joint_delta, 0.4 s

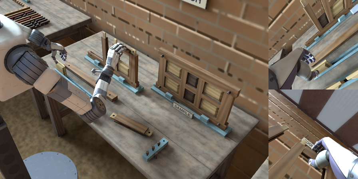R joints 31 18 -60 72 -114 -58 132, 663 -50 243, 99 12 2, -4 14 99, 22, tips 15 26 124, 20 64 125, 4 63 125, -13 60 121, -28 61 109. L joints 46 71 -82 130 20 -59 75, 421 258 120, 0 0 -100, -100 5 0, 36, tips 15 -22 124, 21 -72 125, 4 -72 126, -13 -73 121, -28 -74 109. Torso joints 740. Base. Camera -209 -1052 1098, 52 54 -66, 72 -69 1

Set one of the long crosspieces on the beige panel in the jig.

R500488488459486475526485t499526492i500485495m500493497r501495498l500500500 L500500500500500500500499t500500500i500500500m500500500r500500500l500500500
